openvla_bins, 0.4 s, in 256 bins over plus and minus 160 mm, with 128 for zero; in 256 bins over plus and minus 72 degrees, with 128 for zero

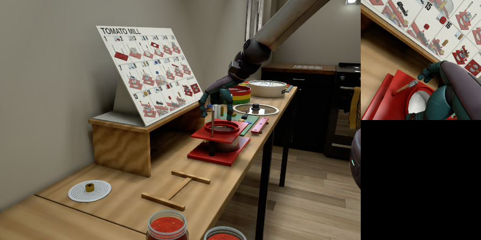R 115 -16 932, 0 95 31, -85 -16 51, 71, tips 15 2 124, 24 87 125, 6 90 125, -10 40 66, -21 39 60. Base. Camera 395, 0 -96 -29

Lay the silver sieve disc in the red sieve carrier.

92 132 64 128 122 126 104 128 140 128 128 121 128 128 119 128 128 128 128 128 128 128 128 128 128
